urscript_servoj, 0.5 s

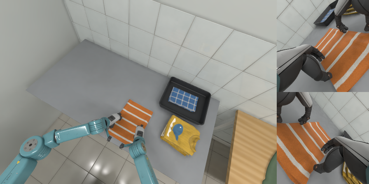R joints 105 19 -99 67 67 -53 46, 713 -90 824, 0 0 -100, 98 21 0, 55, tips 15 12 124, 21 82 125, 4 82 125. L joints 94 17 -78 66 54 -63 40, 714 79 825, 0 0 -100, -98 21 0, 55, tips 15 -12 124, 21 -81 125, 4 -82 125. Torso joints 168. Base. Camera 555 -103 1692, 45 16 -88, 45 -89 7
servoj([1.8292, 0.3315, -1.7229, 1.1734, 1.1638, -0.9306, 0.8110]) # right
rq_move(108) # right
set_thumb([0.015, 0.012, 0.124]) # right
set_index([0.021, 0.082, 0.125]) # right
set_middle([0.004, 0.082, 0.125]) # right
servoj([1.6406, 0.2944, -1.3688, 1.1446, 0.9424, -1.1061, 0.7044]) # left
rq_move(109) # left
set_thumb([0.015, -0.012, 0.124]) # left
set_index([0.021, -0.081, 0.125]) # left
set_middle([0.004, -0.082, 0.125]) # left
set_torso([0.168])
set_base([0.000, 0.000, 0.0000])

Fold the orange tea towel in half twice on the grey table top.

servoj([1.7841, 0.3225, -1.7299, 1.1558, 1.1247, -0.8975, 0.8279]) # right
set_thumb([0.015, 0.011, 0.124]) # right
servoj([1.5992, 0.2880, -1.3800, 1.1313, 0.9028, -1.0664, 0.7169]) # left
rq_move(108) # left
set_thumb([0.015, -0.011, 0.124]) # left
set_index([0.021, -0.082, 0.125]) # left
set_base([0.000, 0.000, -0.0001])
